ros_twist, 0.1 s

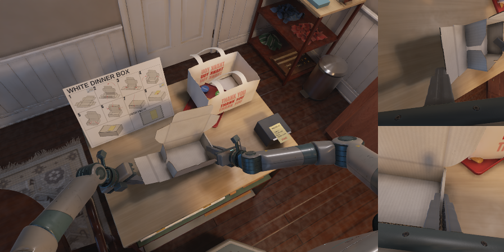R 618 -90 43, 71 19 -68, 0 -96 -27, 6. L 595 245 100, 0 -53 -85, -1 -85 53, 0. Base. Camera 225 266 1106, 44 -26 -86, -45 -89 4

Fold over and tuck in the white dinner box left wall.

right_twist: {linear: {x: -0.003, y: 0.020, z: 0.002}, angular: {x: -0.44, y: -0.01, z: -0.01}}
right_gripper: {position: 0.006}
left_twist: {linear: {x: 0.048, y: -0.027, z: -0.021}, angular: {x: -0.14, y: 0.01, z: -0.01}}
left_gripper: {position: 0.003}
cmd_vel: {linear: {x: 0.000, y: 0.000}, angular: {z: 0.00}}
